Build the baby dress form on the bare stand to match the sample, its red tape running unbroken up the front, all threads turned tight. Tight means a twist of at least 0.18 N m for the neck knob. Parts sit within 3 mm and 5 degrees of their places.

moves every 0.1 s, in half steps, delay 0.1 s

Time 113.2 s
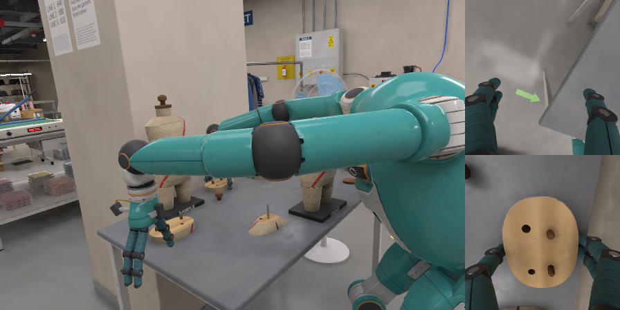C515 R478617577501600500424501565105t500438645i512559647m488560647e549540568 L446598402501600500533500594126t500575646i512426646m488426647e512532367

Rt500499500i500500501
Rt500501500i500499500m500499500
Rt500508502i500494501m500496501 L500502500
Rt500516502i500488501m500491501
Rt500520502i500485501m500487501
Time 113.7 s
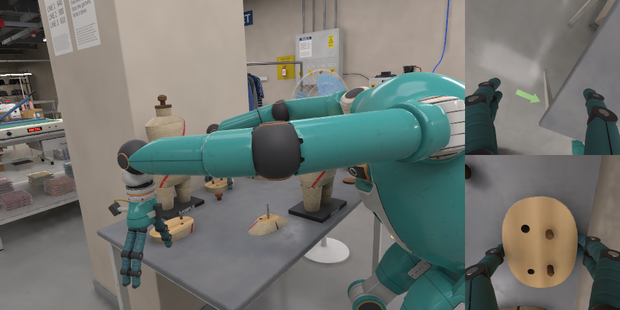C515 R478617577501600500424501565103t500438645i512558647m488558647e549540568 L446598402500600500533500594126t500575646i512426646m488426647e512532368

R500496500m500487501
R501482496500496500500t500519501i500484501m500485501
R506460489500490500500
R521436467500468500500
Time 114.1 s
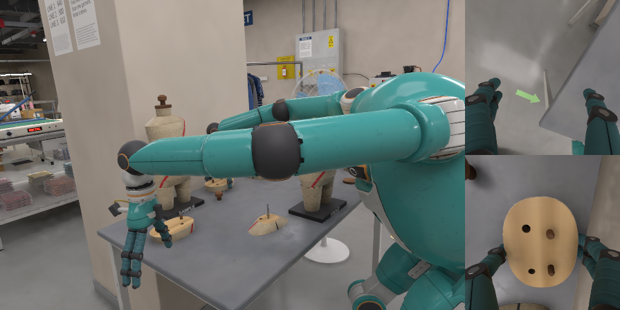C515 R478615577501600500422501563100t500440646i512558647m488558647e550539569 L446598402500600500533500594126t500575646i512426646m488426647e512532368

R537418443500444500500t500518501
R550416423500424500500e544444533
R558422411500412500500e542444526
R561428406501406498500
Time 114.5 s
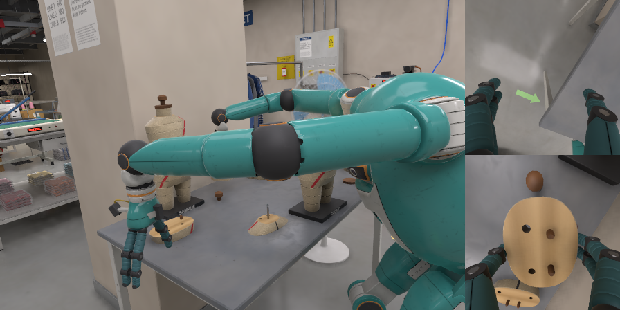C515 R486599564500600500403500524100t500440646i512558647m488558647e558529575 L446598402500600500533500594126t500575646i512426646m488426647e512532368

R562428404499404497500
R563432402499402497500
R563430402499402497500
R563428402499404497500
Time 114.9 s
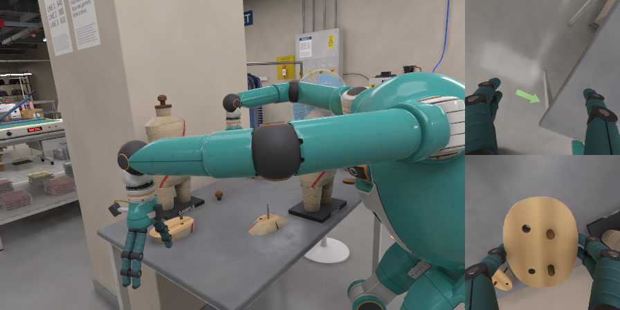C515 R499583543500600501411500454100t500440646i512558647m488558647e564521579 L446598402500600500533500594126t500575646i512426646m488426647e512532368

R562430404499404497500
R563430402499402497500e484472484
R561430400499402497500
R561430402499404497500
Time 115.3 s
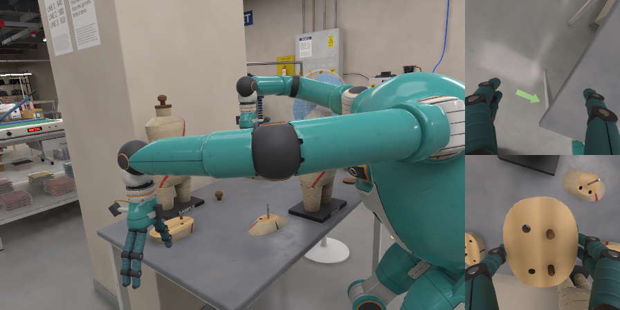C515 R513568523500600501462501407100t500440646i512558647m488558647e564516577 L446598402500600500533500594126t500575646i512426646m488426647e512532368

R563432400499404497500
R565434401499402497500
R567436402500402500500e447470450
R573444402498404499500e446464439
